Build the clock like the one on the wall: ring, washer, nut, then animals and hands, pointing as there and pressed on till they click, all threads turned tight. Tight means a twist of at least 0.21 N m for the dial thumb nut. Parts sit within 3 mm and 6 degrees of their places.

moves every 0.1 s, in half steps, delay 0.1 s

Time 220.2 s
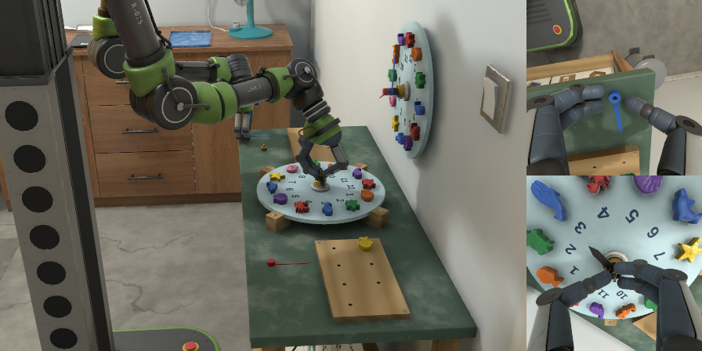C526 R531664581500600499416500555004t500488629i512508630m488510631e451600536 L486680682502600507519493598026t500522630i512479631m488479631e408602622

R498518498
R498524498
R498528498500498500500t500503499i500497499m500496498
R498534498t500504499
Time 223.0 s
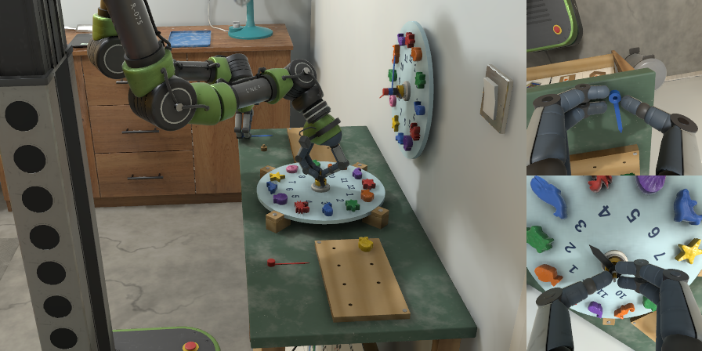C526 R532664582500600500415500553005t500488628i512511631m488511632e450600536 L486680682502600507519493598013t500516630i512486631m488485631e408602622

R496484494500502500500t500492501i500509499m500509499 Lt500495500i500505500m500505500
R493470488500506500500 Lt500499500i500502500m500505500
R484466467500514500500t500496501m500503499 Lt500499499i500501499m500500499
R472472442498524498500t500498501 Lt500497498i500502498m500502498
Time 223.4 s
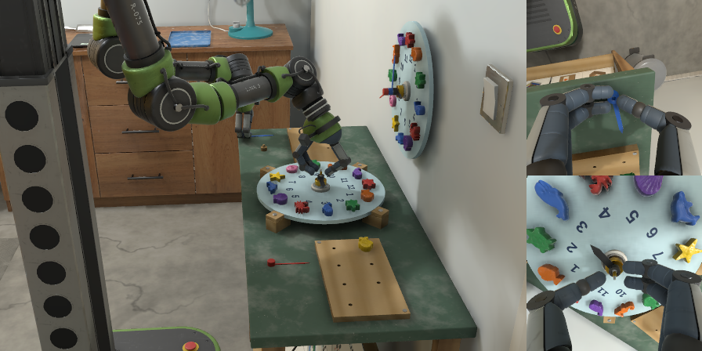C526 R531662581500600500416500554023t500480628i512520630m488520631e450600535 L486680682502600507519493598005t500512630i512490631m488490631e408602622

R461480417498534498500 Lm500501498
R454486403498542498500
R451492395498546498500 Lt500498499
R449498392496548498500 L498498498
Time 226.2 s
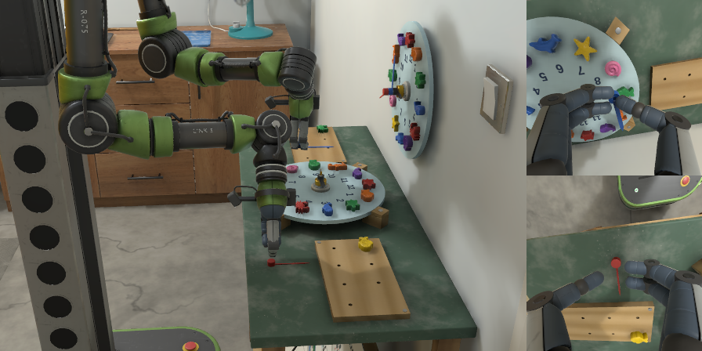C526 R502673516500600493498507600026t500478629i512521630m488521630e419603517 L522655602502600507519492598003t500510629i512491630m488490630e442601621

L536502416
L528504432
L521508451
L512512469
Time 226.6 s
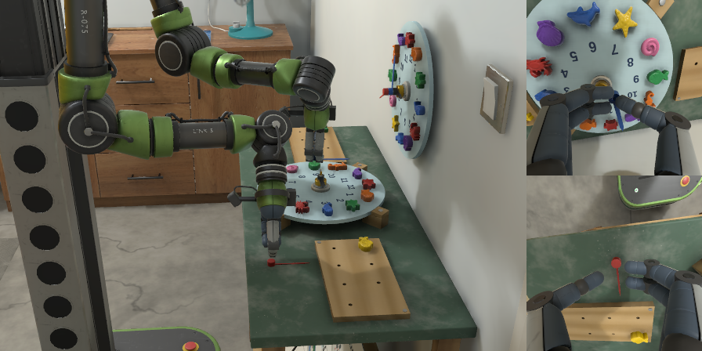C526 R502673516500600493498507600026t500478629i512521630m488521630e419603517 L529655586501600507519493598003t500510629i512491630m488490630e453597612

L505510484
hold
hold
hold
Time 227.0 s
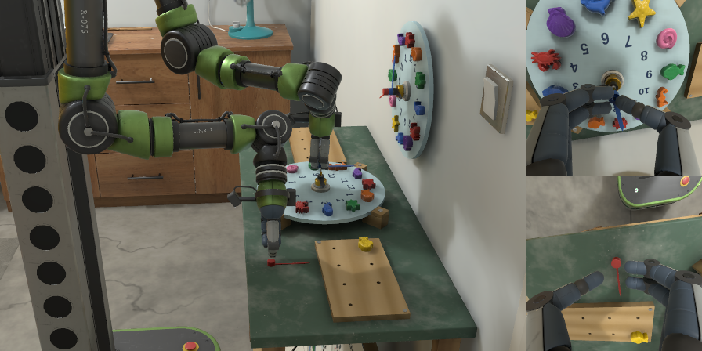C526 R502673516500600493498507600026t500478629i512521630m488521630e419603517 L531657581501600507519493598003t500510629i512491630m488490630e456595609

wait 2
L498500504
R500500502
L498500504
hold
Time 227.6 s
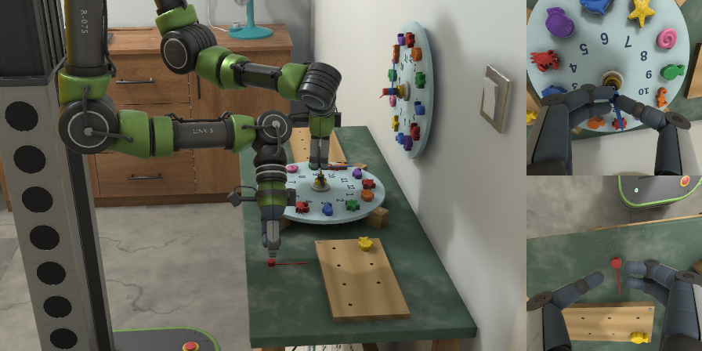C526 R502673516500600493498507600026t500478629i512521630m488521630e419603517 L531657582502600507519493598003t500510629i512491630m488490630e456595609

hold
Lt500497498i500501500
hold
L498498502500504500500
L500500502500508500500t500498499i500501500
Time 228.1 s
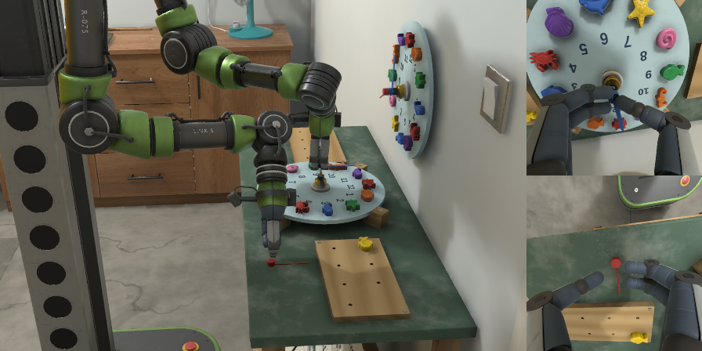C526 R502673516500600493498507600026t500478629i512521630m488521630e419603517 L531657582502600507519493598003t500510628i512491630m488490630e456595609

R498506502 L500502500500510500500
R496516502 L500504500500508500500
R496526502 L498508500
R496528502 L498512502
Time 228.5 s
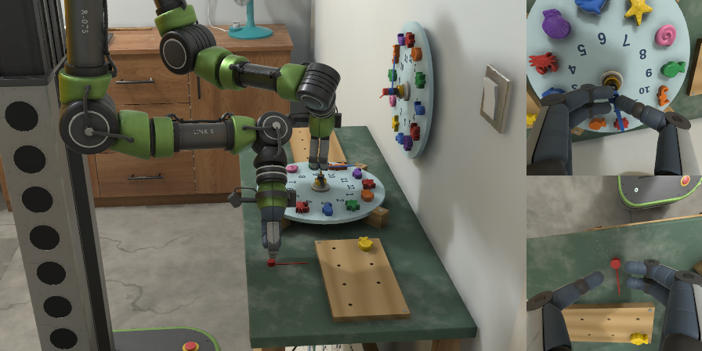C526 R502674516500600493498507600026t500478629i512521630m488521630e419603517 L531658582502600507523493597003t500510628i512491631m488490630e455596609

R496526502 L498514502
R498520502 L498516502
R498514502 L498514500
L498512500
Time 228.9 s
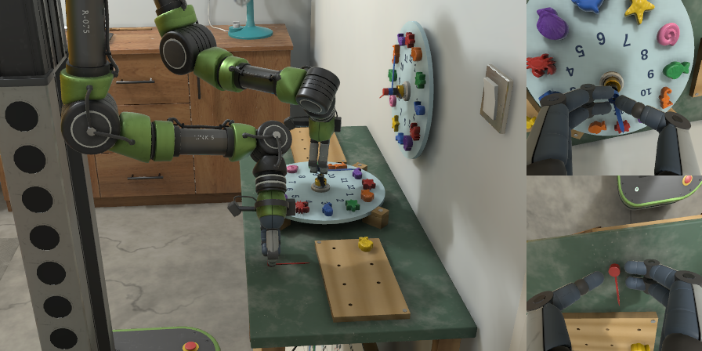C526 R502679516500600493498507600026t500478629i512521630m488521630e420603517 L531660582502600507524493597003t500510628i512491631m488490630e455596609

L498508500
hold
hold
L498500502500508500500i500502499
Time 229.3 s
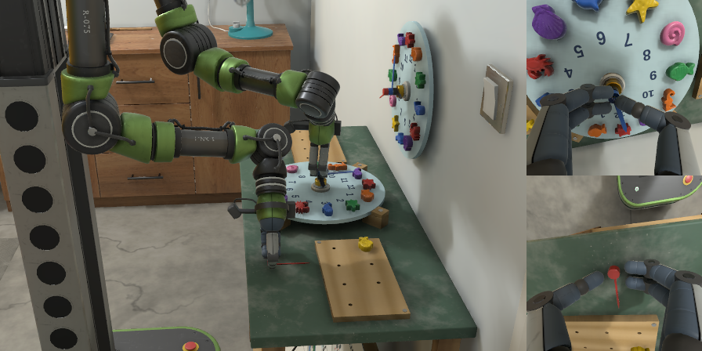C526 R502680516500600493498507600026t500478629i512521630m488521630e421603517 L531662582502600507524493597003t500510628i512491631m488490630e455595609

L498500502500514500500t500494496i500505497m500505497
Lt500490494i500508496m500508496
L498500502t500490493i500509495
hold
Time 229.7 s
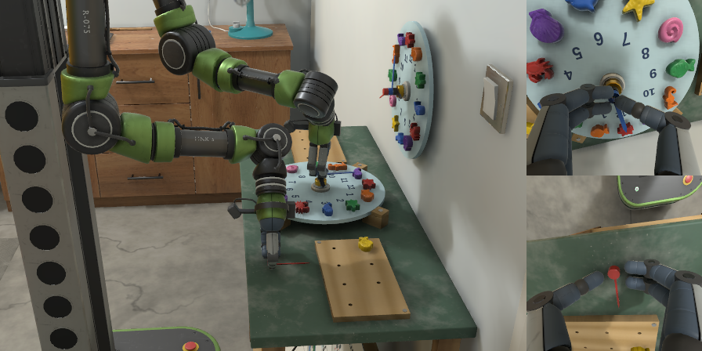C526 R502680516500600493498507600026t500478629i512521630m488521630e421603517 L531662582502600507529493595003t500510628i512491631m488490630e454596610

Lm500508495
hold
hold
L498504502500502500500
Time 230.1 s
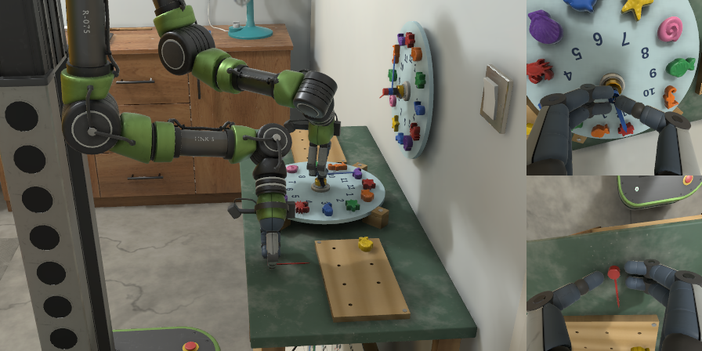C526 R502680516500600493498507600026t500478629i512521630m488521630e421603517 L531662582502600507530493595003t500510628i512491631m488490630e454596610

L498510502500504500500
L498516502t500489493i500510494m500509495
L498522502t500488492i500511494m500510495
L498528502t500486491i500512493m500511494
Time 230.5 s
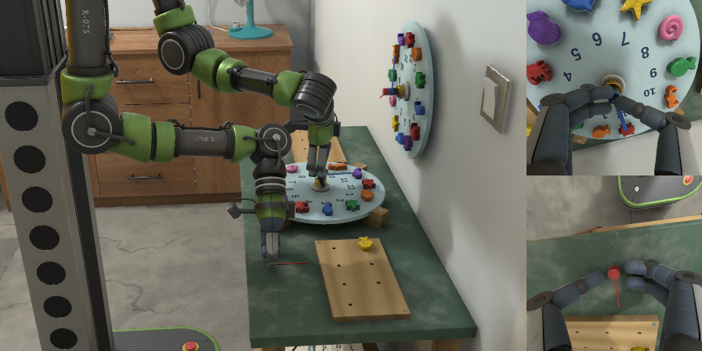C526 R501680516500600493498507600026t500478629i512521630m488521630e421603517 L531662582502600507531493595003t500510628i512491630m488490630e454596610

L498534502t500485490i500513493
hold
Lt500485491
L498520502
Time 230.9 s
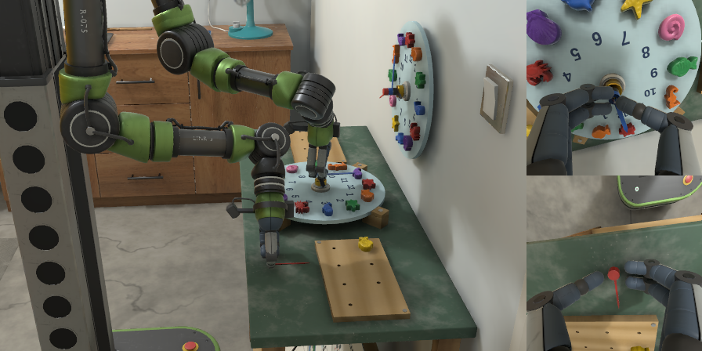C526 R501680516500600493498507600026t500478629i512521630m488521630e421603517 L531663582503600507531492595003t500511626i512491629m488491628e455596609

L498510502
L498502502
L498496502
L498496502
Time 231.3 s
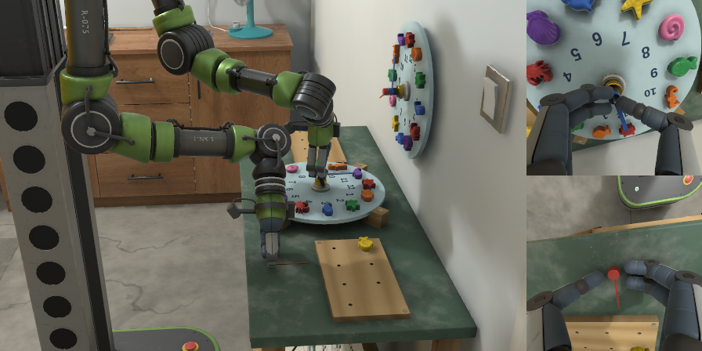C526 R502680516500600493498507600026t500478629i512521630m488521630e421603517 L531663582502600507531493595003t500511627i512491630m488491629e454596609

L498494502
Li500513492m500512493
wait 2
Rt500505500i500495500m500495500 L498498502t500492495i500507496m500506496
L498500502t500500499i500501500m500501500
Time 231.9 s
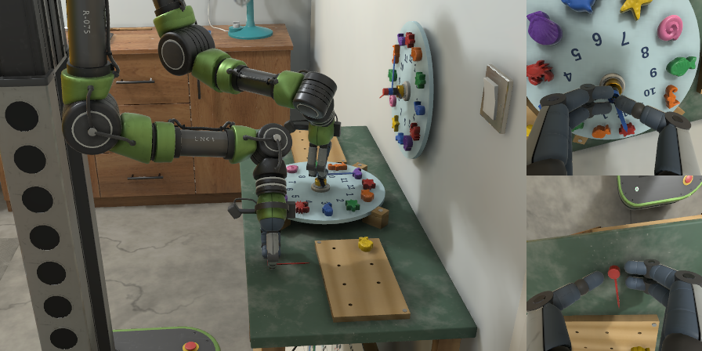C526 R502680516500600493498507600026t500478629i512521630m488521630e420603517 L531662582502600507532493595003t500510628i512491631m488490630e454596610

Rt500505500i500495500m500495500 Lt500502500i500499500m500498500
Rt500505500i500495500m500495500 Lt500503500i500497500m500497500
Rt500505500i500495500m500495500 Lt500504500i500495500m500495500
Rt500505500i500495500m500495500 L498496502t500511501i500489500m500490500
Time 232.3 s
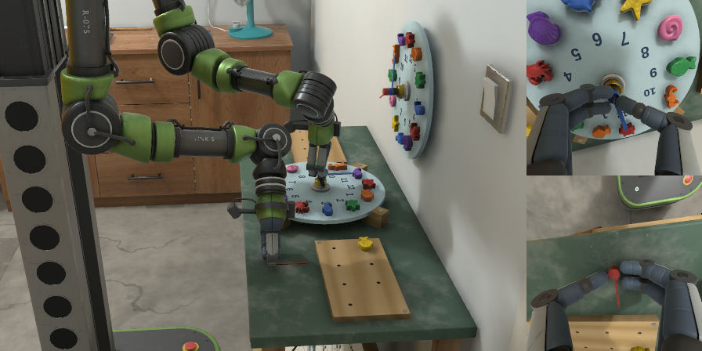C526 R502680516500600493498507600014t500484629i512515630m488515631e420603517 L531662582502600507532493595005t500512628i512490631m488489630e454596610

Rt500505500i500495500m500495500 L498482502t500513501i500487500m500488500
Rt500505500i500495500m500495500 L496466506t500510501m500490500
Rt500501500i500499500m500499500 L489450521
Rt500502498i500498498m500499498 L479444545498502500500
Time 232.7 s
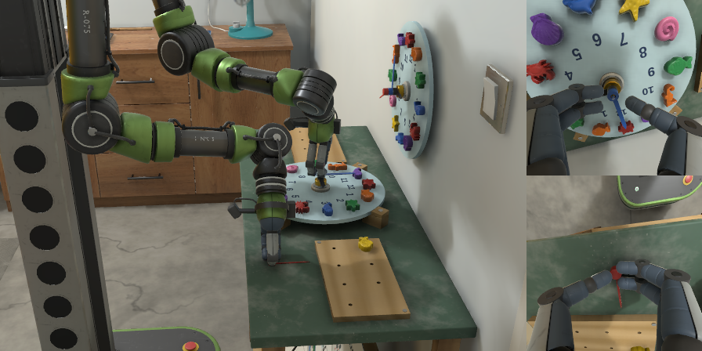C526 R502680516500600493498507600005t500489630i512511631m488511631e421603517 L531660582502600507532493595029t500524629i512477631m488478630e454596610

Rt500504497i500497497m500498498 L467446574
L458452597496502502500
R498498502t500503498i500497498 L453462613496502502500
L450472619496504502500
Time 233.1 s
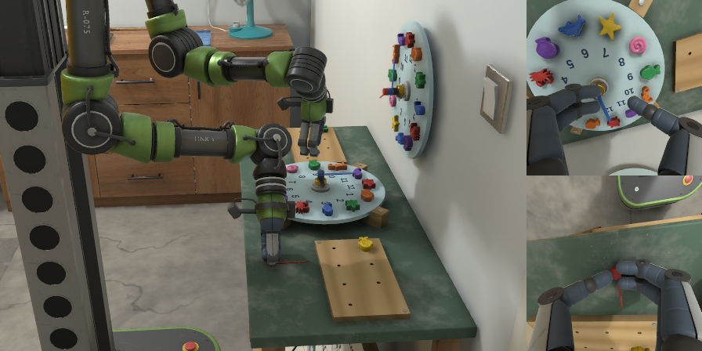C526 R502680516500600493498507600004t500490629i512511631m488511630e421603517 L526650595502600505533495594033t500525629i512475631m488475630e443601620

R498496500 L448480621
R498494500t500501500 L446486621498504502500
R498486500i500498499 L446490621498504502500
R500474502500498500500t500502499 L448494619498504502500
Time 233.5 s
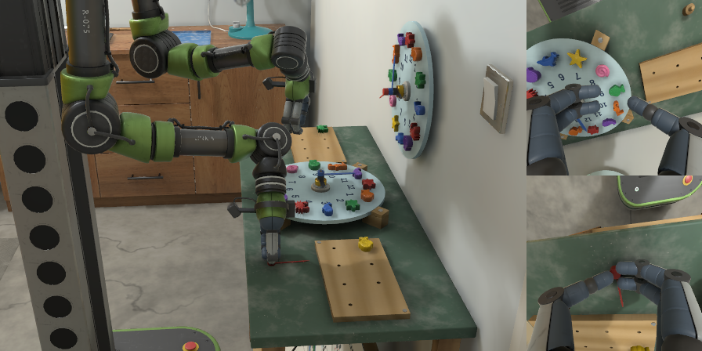C526 R502680516500600493498507600003t500490628i512511630m488510630e420603517 L518646613501600502534497594033t500525629i512475631m488475630e432603627

R503456510500492500500i500499500m500499500 L451498611498504500500
R507442518500484500500 L455500599
R514438533500474498500 L463504584500502500500
R517442543500464500500 L470506566500502500500
